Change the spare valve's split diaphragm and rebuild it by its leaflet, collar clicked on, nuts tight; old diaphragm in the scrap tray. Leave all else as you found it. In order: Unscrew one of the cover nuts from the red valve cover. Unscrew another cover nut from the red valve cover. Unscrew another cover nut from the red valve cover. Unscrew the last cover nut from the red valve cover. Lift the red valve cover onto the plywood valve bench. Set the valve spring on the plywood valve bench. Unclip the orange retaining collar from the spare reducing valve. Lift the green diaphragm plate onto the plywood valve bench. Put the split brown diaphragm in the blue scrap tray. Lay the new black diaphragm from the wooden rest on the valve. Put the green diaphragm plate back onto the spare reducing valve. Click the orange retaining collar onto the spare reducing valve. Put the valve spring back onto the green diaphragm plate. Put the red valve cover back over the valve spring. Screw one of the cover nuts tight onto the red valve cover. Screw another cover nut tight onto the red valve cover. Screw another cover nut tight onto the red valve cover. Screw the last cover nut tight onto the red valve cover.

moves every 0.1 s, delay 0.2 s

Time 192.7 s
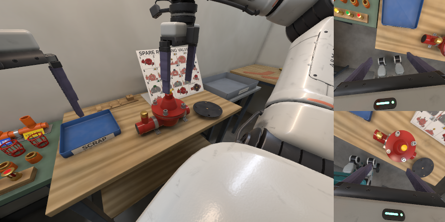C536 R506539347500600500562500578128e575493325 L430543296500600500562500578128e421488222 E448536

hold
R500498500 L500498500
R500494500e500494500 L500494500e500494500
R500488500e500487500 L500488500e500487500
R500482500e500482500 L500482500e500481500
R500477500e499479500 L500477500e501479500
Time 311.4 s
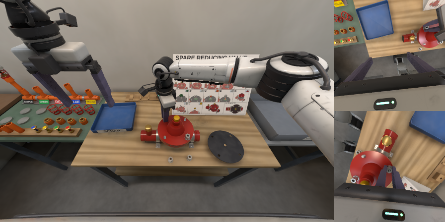C548 R494612340500600500467500594018e559532306 L434564318500600500600500499128e378500267 E500548

R500500500500443500500
R500500500500442500500
R500500500500442500500
R500500500500442500500
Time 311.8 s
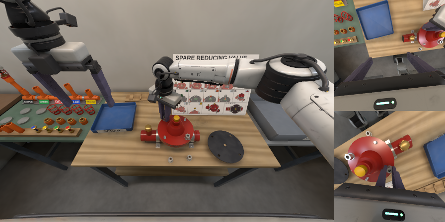C548 R494612340500600500418500558018e559533306 L434564318500600500600500499128e378500267 E500548

R500500500500441500500
R500500500500441500500
R499500500500442500500
R499500500500442500500
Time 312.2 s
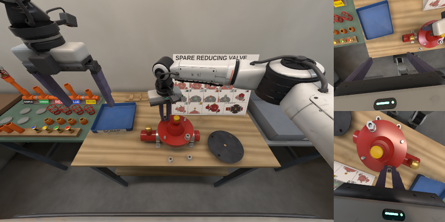C548 R494611340500600500403500474018e560534306 L434564318500600500600500499128e378500267 E500548

R499500500500442500500
R499500500500442500500
R499500500500441500500
R499500499500441500500
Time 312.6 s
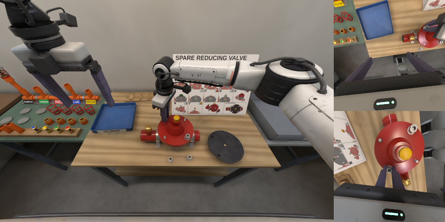C548 R494611340500600500467500406018e560535306 L434564318500600500600500499128e378500267 E500548

R499500499500442500500
R499500499500442500500
R499500499500442500500
R499500499500442500500
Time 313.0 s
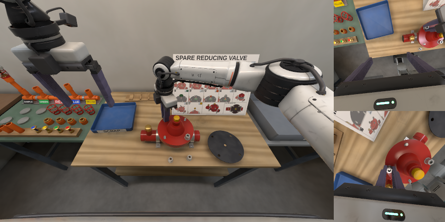C548 R494611340500600500551500414018e560535306 L434564318500600500600500499128e378500267 E500548

R499500499500441500500
R499500498500441500500
R499500498500442500500
R500500498500442500500
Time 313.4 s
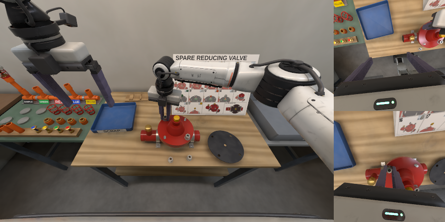C548 R494611340500600500599500484018e560536306 L434564318500600500600500499128e378500267 E500548

R500500498500441500500
R500500498500450500500
R500500499500473500500
R500500499500492500500
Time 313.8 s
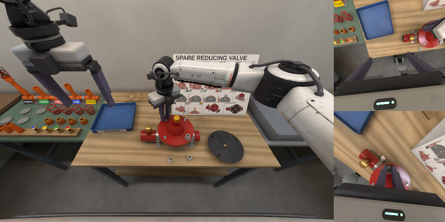C548 R494611340500600500582500557018e560536306 L434564318500600500600500499128e378500267 E500548

hold
hold
R500500499500500500510
R500500499500500500509
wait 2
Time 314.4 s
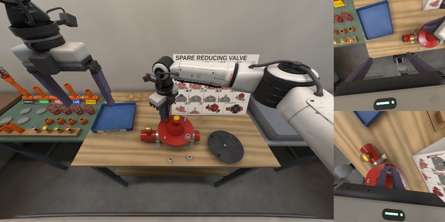C548 R494611340500600500566500575018e560536306 L434564318500600500600500499128e378500267 E500548

hold
R501500500
R501500500500510500500
R500500500500532500500
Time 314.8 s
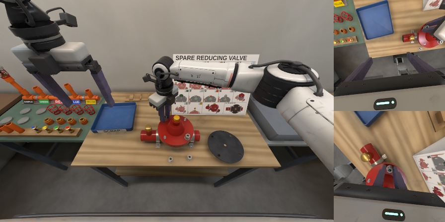C548 R494611340500600500566500575027e560536306 L434564318500600500600500499128e378500267 E500548

R500500500500550500500
R500500500500557500500e499496501
R500500500500558500500
R500499500500558500500
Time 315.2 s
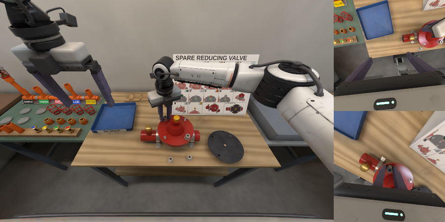C548 R494611340500600500595500531027e560536306 L434564318500600500600500499128e378500267 E500548

R500500500500558500500
R500500500500558500500
R500500500500559500500
R500500500500559500500
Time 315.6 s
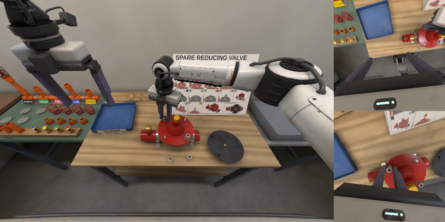C548 R494611340500600500585500448027e560535306 L434564318500600500600500499128e378500267 E500548

R500500500500558500500
R500500500500558500500
R500500500501558500500
R500500500501558500500
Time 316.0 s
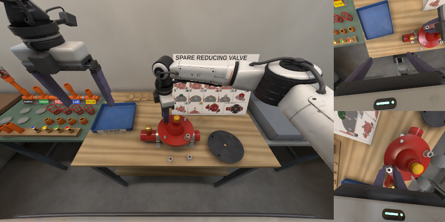C548 R494611340501600500525500403027e560535306 L434564318500600500600500499128e378500267 E500548

R500500500500558500500
R500500500500558500500e501495499
R500500500500558500500
R500499500500558500500
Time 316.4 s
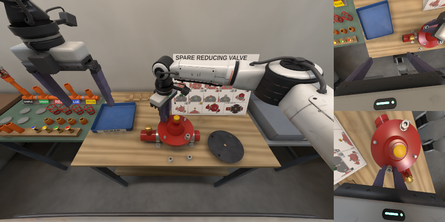C548 R494611340500600500434500425027e560534306 L434564318500600500600500499128e378500267 E500548

R500500500500559500500
R500500500500559500500
R499500500500558500500
R500500500501558500500
